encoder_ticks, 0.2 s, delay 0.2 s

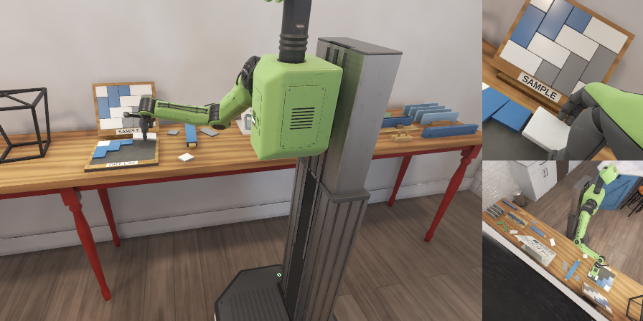R joints 17 45 83 -87 80, 493 -589 59, 13 -15 -98, 5 -99 15, 45, tips 15 17 124, 24 77 125, 7 77 125, -10 43 55. Torso joints 672. Base. Camera 314 663 628, -19 -84 -51, -98 20 2
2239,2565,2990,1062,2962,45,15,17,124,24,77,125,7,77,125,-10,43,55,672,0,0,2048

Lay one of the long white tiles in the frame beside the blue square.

2359,2528,2835,1018,2853,30,15,31,122,23,71,124,6,70,124,-10,43,55,672,0,0,2048
